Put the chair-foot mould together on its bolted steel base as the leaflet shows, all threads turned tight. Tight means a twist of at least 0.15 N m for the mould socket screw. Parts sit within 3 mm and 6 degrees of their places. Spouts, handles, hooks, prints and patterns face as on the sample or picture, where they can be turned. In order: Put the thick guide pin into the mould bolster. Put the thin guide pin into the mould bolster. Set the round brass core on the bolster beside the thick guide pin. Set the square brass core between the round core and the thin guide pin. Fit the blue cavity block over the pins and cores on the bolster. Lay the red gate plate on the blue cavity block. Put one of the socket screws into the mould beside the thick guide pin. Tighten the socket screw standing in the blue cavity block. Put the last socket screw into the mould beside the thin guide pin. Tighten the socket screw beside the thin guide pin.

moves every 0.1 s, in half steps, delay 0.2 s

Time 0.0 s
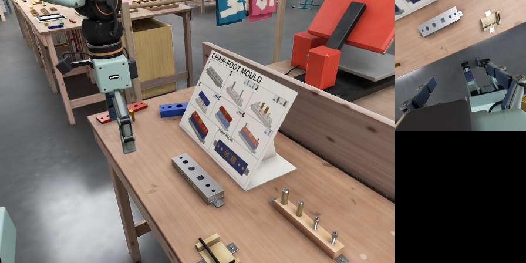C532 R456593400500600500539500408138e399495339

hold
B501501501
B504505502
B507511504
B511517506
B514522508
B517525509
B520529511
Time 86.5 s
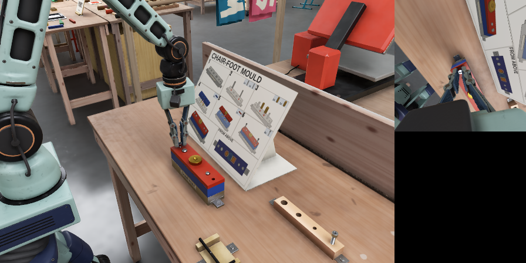C532 R483631452500600500598500521010e431502415

R500504494501610499500
R500504494500610500500
R500504494499610499500
R498504496499610499500e484504523
R500504494501610499500
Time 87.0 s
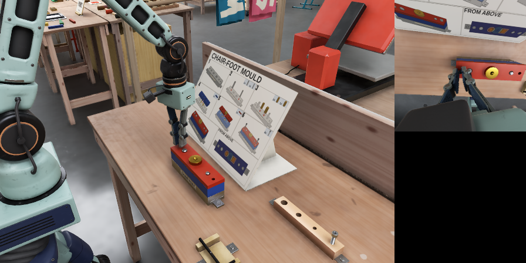C532 R483631452500600500561500421010e428502419

R500504494500610497500
R500504494499610499500
R500504494499608499500
R500504494500610497500
R500504494500610497500
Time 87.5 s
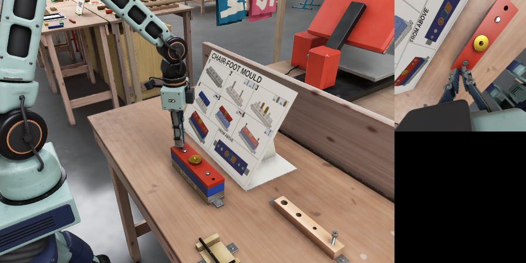C532 R483631452500600500473500404010e425503424

R500504494500608497500
R501504496500610497500
R501502496500610497500
R501502496500610497500
R501502496500610497500
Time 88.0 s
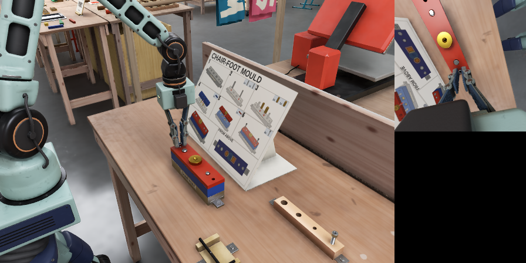C532 R483632453500600500401500483010e421504430

R501502496500602497500
R503502494500564497500
R503502494500522497500
hold
hold
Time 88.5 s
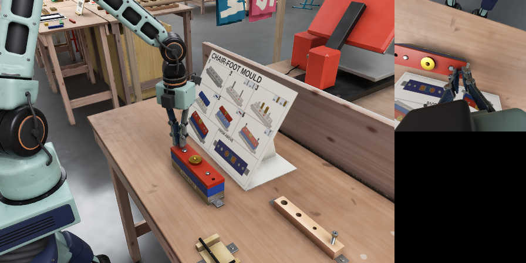C532 R482632453499600500414499550010e418506435

R501500496499498499510
R503500497499488499509
R501500499499452499500
R497500500499414499500
R497500500500398500500
R499502499499396501500
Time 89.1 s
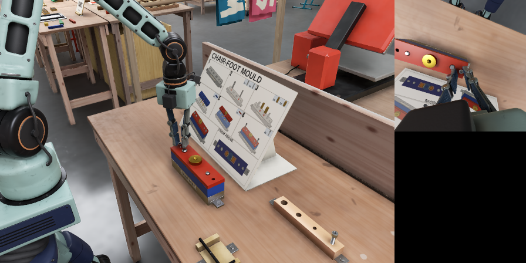C532 R483631452500600500407500536019e418506434

R499502499499396501500
R500502497499394501500
R501502499499396501500e512498487
R501502499499396501500
R501502501499396501500
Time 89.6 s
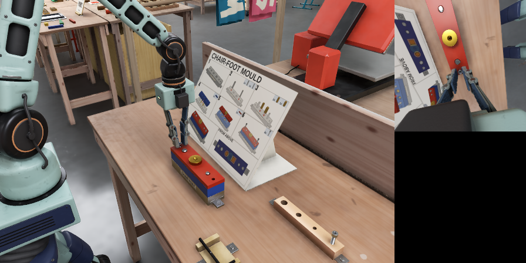C532 R482632452501600500425500434019e423503426

R500502500499396501500
R501502501499396501500
R500502500500396503500
R501502501500394503500
R500502500500394500500
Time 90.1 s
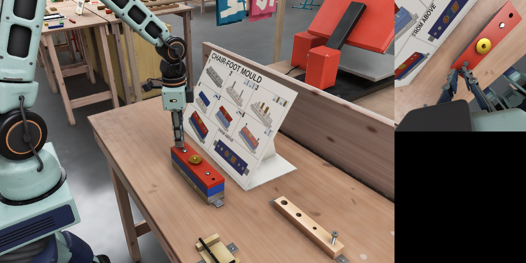C532 R483631452501600499514499401019e426503422

R500500503500396500500
R499500501499398501500
R500500500499396501500
R500500500500394503500
R500500500501396501500e507500490
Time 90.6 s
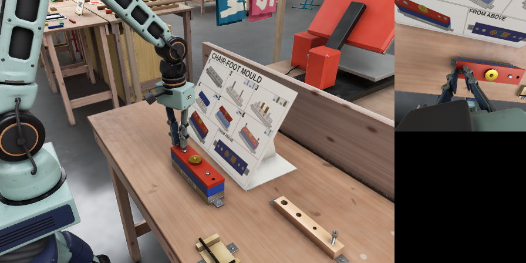C532 R483632452501600499591499459020e429502417

R500502500500396500500
R500500500500396500500
R500500500500394500500
R500500500500396500500
R499500501499396501500
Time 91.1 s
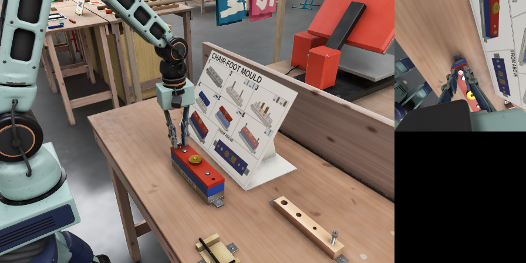C532 R483632452500600500584500555020e432502414

R499500501499396501500
R500500500500404500500
R500500500500436500500
R500500500500484500481
R501500501500540500500
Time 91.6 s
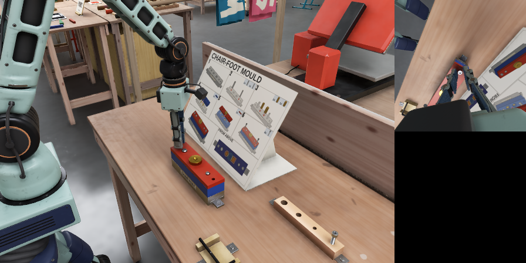C532 R483632452500600500506500600020e434503410

R500500500501584499500
R500500500501602499500
R500500500500606500500
R500500500500608500500
R500500500501606499500
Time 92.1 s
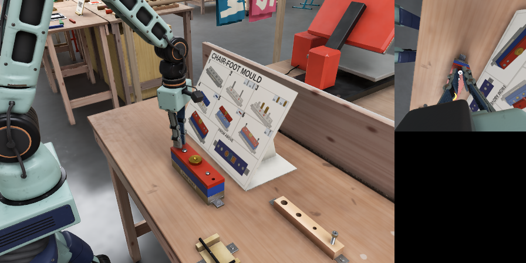C532 R483632452500600500560500580012e432502413

R500500500501606499500
R500500500500606500500
R500500500501606499500
R500500500500606497500
R500500500500604497500
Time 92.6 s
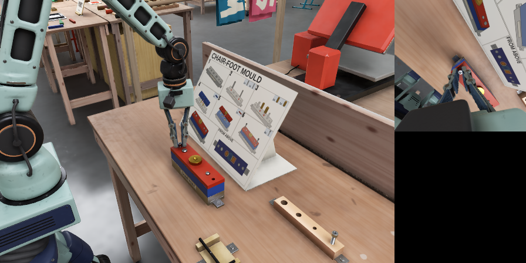C532 R483632452500600500600500491012e430502417

R500500500500606497500
R500500500500606497500e485500522
R500500500500606497500
R500500500500604497500
R501500499500604497500
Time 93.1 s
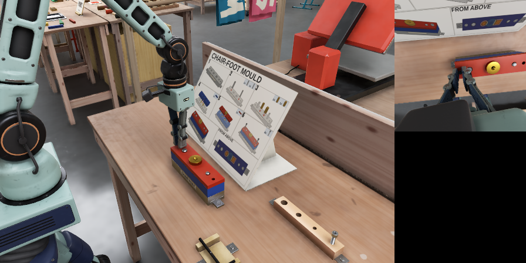C532 R483632452500600500546500411012e427503422

R501500499500604497500
R501500499500606497500
R501500499500606497500
R501500499500604497500
R501500499500606497500
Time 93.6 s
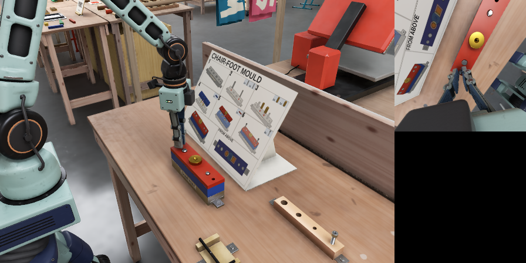C532 R483632452500600500450500413012e424503426

R501500499500606497500
R501500499500604497500
R501500499500604497500
R501498499498604496500
R501498499498600496500
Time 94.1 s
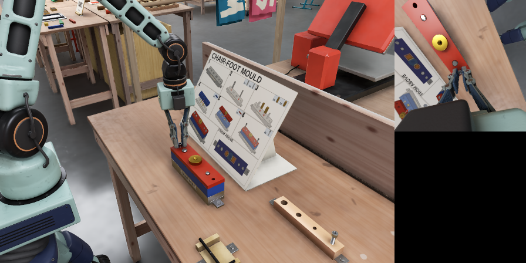C532 R483632453499600500401499486012e421505431

R501498499498560496500
R501498499498520496500
hold
hold
R501496499499496499510
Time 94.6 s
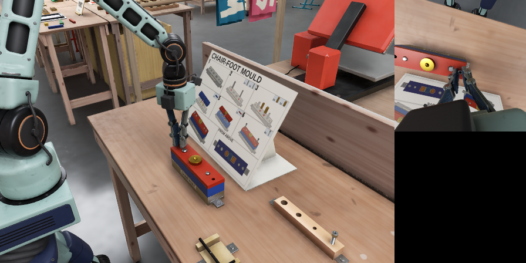C532 R482632453499600500414499551012e418506436

R501496499499486499507
R501496499499452499500
R501496499499416499500
R499500501500398500500
R499500501500396500500
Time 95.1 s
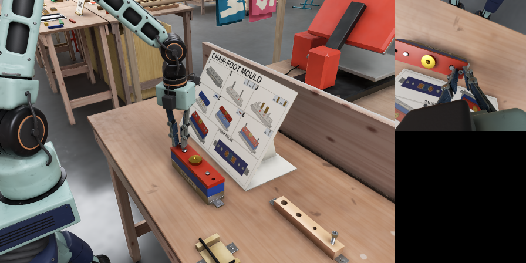C532 R483632452500600500404500527019e419505433

R499500501499396501500e508496483
R499500501499398501500
R499502501499398501500
R501500499499398501500
R500500500499398501500
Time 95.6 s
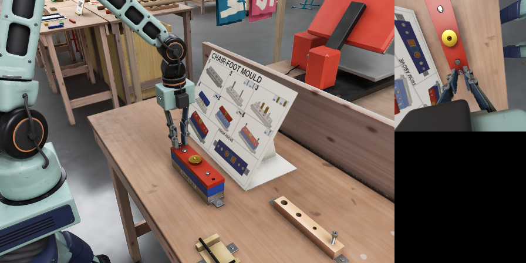C532 R483632453501600500424500435019e423504427

R500500500500396500500
R500500500501398501500
R500500500500396503500
R500500500499396501500
R499500501499396501500
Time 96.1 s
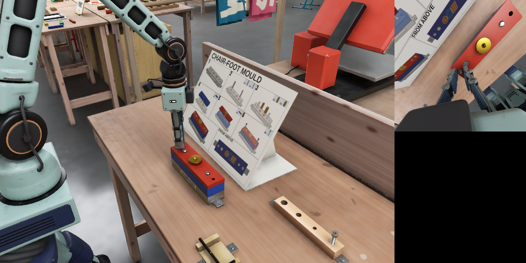C532 R483632452501600500512500401019e426503422

R499500501499396501500
R500502500500398500500
R500502500500396500500
R499500499499398501500
R500500500499398501500e507500493
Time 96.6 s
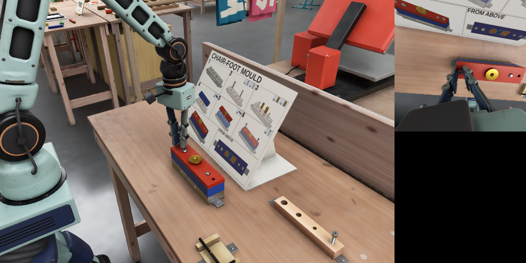C532 R483632452501600500589499455019e429502418

R500500500500398500500
R499500501501396501500
R500500500499398501500
R500502500499398501500
R500502500500396500500
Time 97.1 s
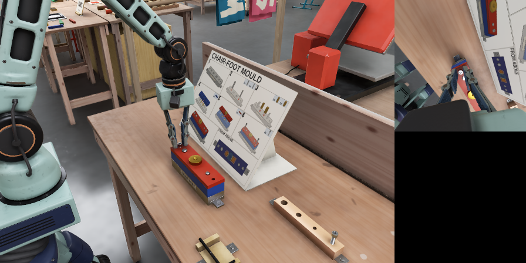C532 R483632452500600500587500550019e432502414

R500500500500398500500
R500498500500398500500
R500500500500398500500
R500500500500404500500
R500500500500440500500
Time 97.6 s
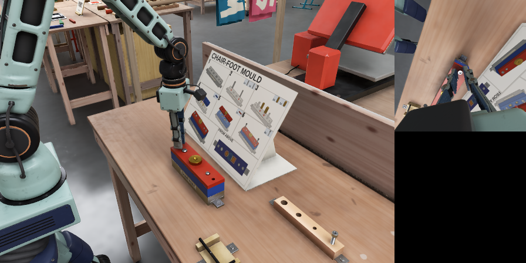C532 R483632452501600500506500600019e435503410

R500500500500484500481
R500500500500538500500
R500500500500582500500
R499500501500602500500
R499500501500606500500
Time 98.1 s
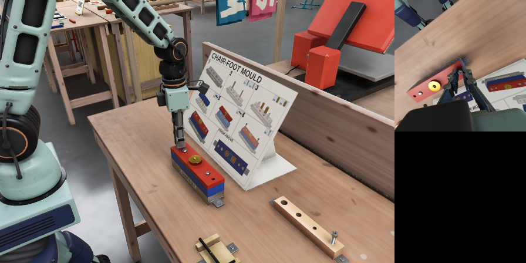C532 R483632452501600500491501600012e435503410

R499500501501604499500
R499500501501604499500
R500500500501604499500
R500500500501604499500
R500500500501606499500e485500519
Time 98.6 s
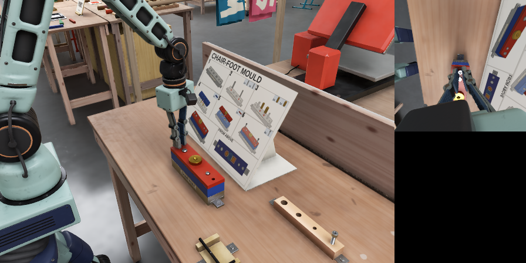C532 R483632452500600499578500562011e432502414

R500500500501604499500
R500500500501602499500
R500500500500604497500
R500500500500606497500
R500500500500604497500
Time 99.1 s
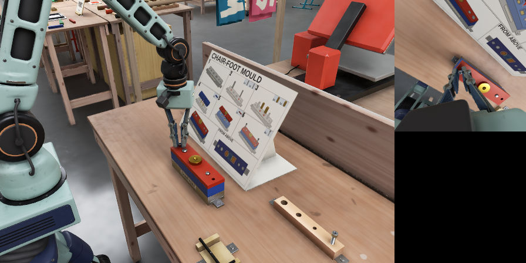C532 R483632452499600500595500468011e429503419

R500500500500602497500
R500500500498604496500
R500500500498604496500
R500500500500602497500
R500500500500606497500
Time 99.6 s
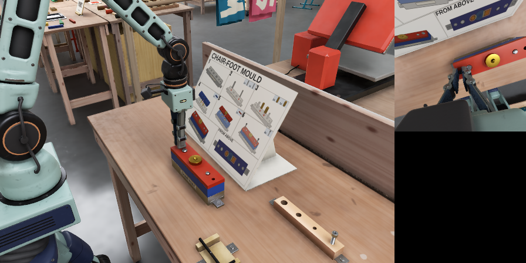C532 R483632452500600500525500403011e426503423

R500500500500606497500
R500500500499602499500
R500500500499604499500
R501500499500604497500
R501500499500604497500
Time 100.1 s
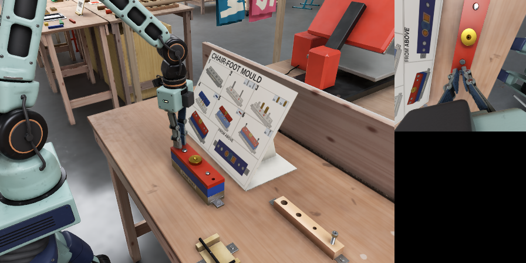C532 R483632453500600500432500426011e423504427

R501500499500604497500e481508529
R501500499500604497500
R501500499500604497500
R501498499500598497500
R501498499498558496500
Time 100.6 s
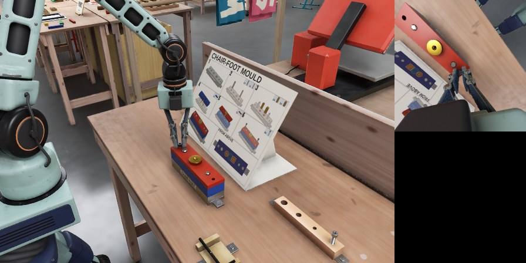C532 R483633453499600500400499506011e420505433

hold
hold
R501498499499500499500
hold
hold
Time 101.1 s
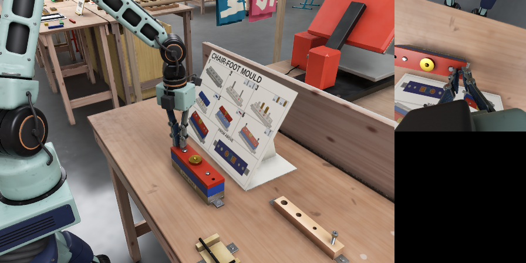C532 R482633453499600500414499551011e418507437

R501496499500496497510
R501494499500486497508
R501494499499450499500
R497500500497414500500
R499502501499400501500
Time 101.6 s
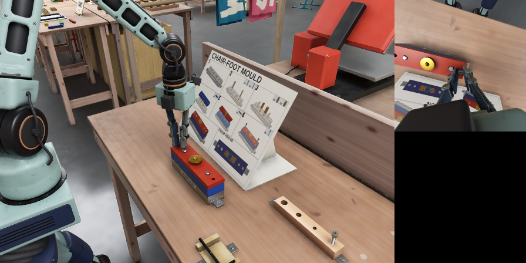C532 R483632452500600501410500543019e418506435

R499502501499398501500
R500500500499396501500
R500500500499398501500
R500500500499398501500
R499500501500398503500
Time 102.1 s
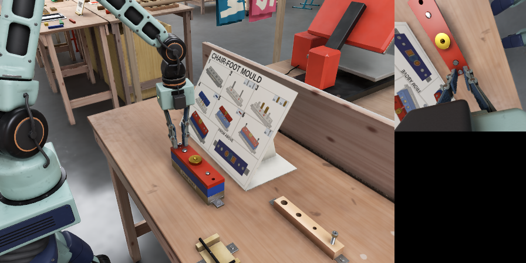C532 R483632452500600499413500451019e422504428

R500500500501398501500
R500500500500396500500
R500500500499396501500
R499500501499396501500
R500502500499398501500
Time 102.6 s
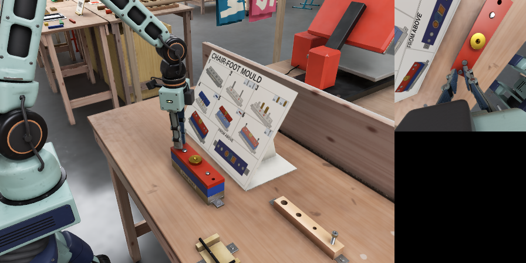C532 R482632452501600500493500400019e426503423

R500500500499396501500e508500491
R500500500500396503500
R499500501501396501500
R500500500500396500500
R500500500500398500500
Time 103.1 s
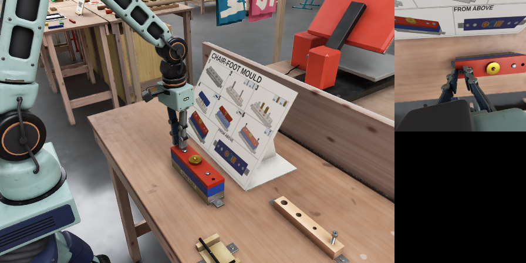C532 R483632453500600500579500439019e428502419

R501502501499398501500
R500502500499398501500
R500500500500396500500
R500500500500396500500
R500500500500396500500
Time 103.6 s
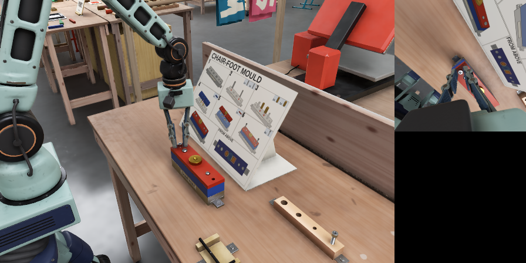C532 R483632453500600500595500531019e431502415

R500500500499398501500
R500500500499398501500e508500491
R499500501500396500500
R499500501500396500500
R500500500500404500500
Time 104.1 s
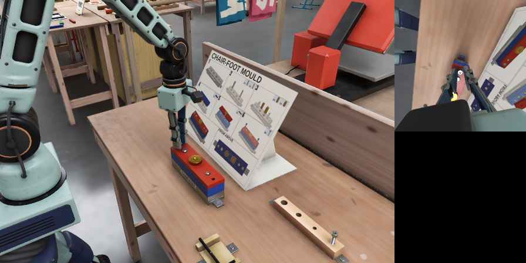C532 R483632453500600499526500597019e434502411

R501500499500438500500
R500500500500484500481
R499500501501538501500
R500502500501582501500
R499500501500602500500
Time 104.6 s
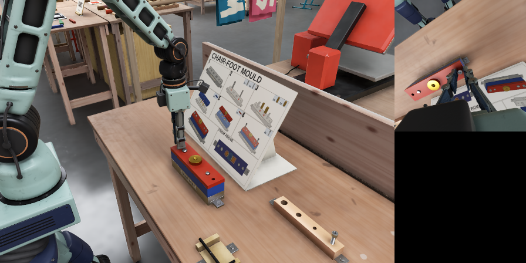C532 R483632452501600499471501596017e435503409

R499500501500606500500
R499500501501606499500
R499500501501606499500
R499500501500604500500
R499500501500604500500
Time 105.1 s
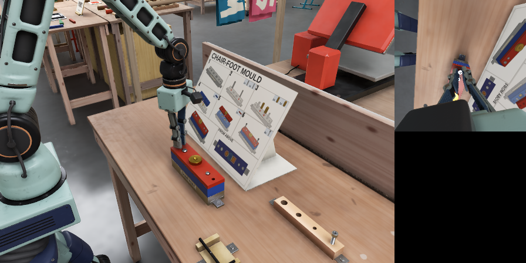C532 R483632452501600500557500582011e433502413

R499500501501604499500
R499500501501604499500
R499500501501604499500
R500500500501606499500
R500500500501604499500
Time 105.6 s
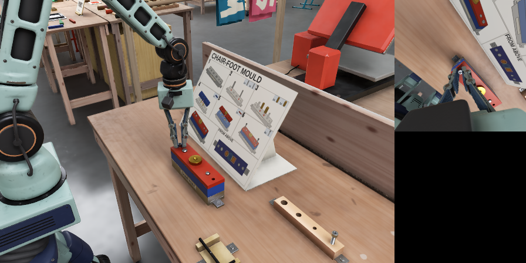C532 R483632452500600500599500487011e430502418

R500500500500604497500
R500500500500604497500
R500500500500604497500e482502522
R500500500500602497500
R500500500500604497500
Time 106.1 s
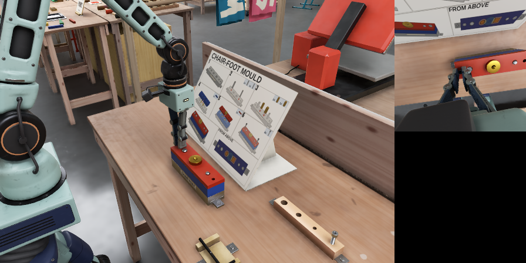C532 R483632452500600500543500410011e427503422

R500500500500606497500
R500500500500604497500
R500500500500604497500
R500500500500604497500
R500500500500606497500
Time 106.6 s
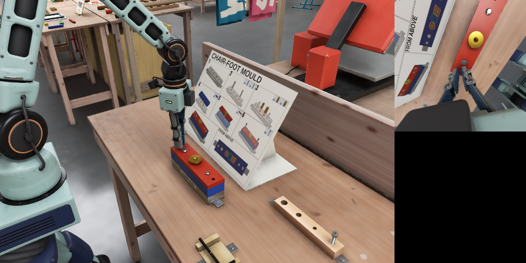C532 R483632452500600500448500414011e423504427

R500500500500604497500
R500500500500604497500
R501500499500604497500
R501500499500604497500
R501500499500596497500
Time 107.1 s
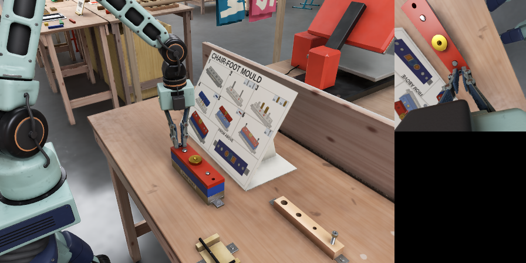C532 R483633453499600500400499497011e420506433

R501500499498560496500
hold
hold
hold
R501496499500496497510
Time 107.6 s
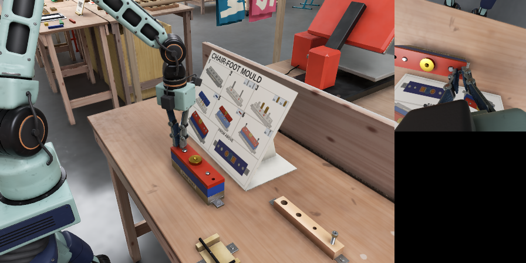C532 R482633453499600500414499551011e418507437

R500494500500486497508
R500494500499450499500
R500494500499416499500
R500494500500400500500
R500494500499396501500
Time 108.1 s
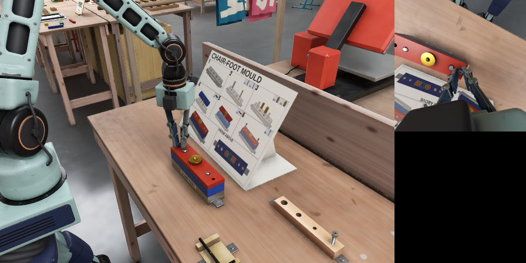C532 R482633453500600500404500527018e418506435

R500496500499396501500
R500496500501396501500
R497498497500398503500
R499500499499396501500
R500500503499396501500
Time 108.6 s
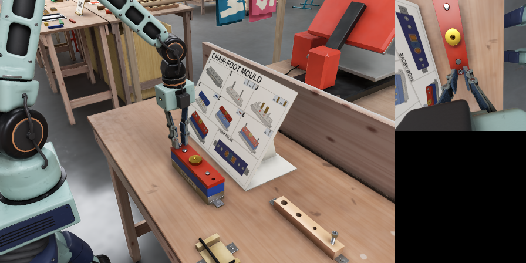C532 R483632452500600500431500428019e423503427

R499500501499396501500e508498488
R500502500499398501500
R500502500499400501500
R500500500500398503500
R500500500501396501500
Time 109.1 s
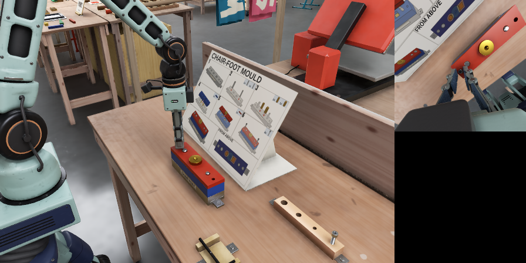C532 R483632453501600499521499402019e426503423

R500500500500396500500
R499500499499398501500
R499500501499398501500
R500500500500396500500
R500502500500398500500
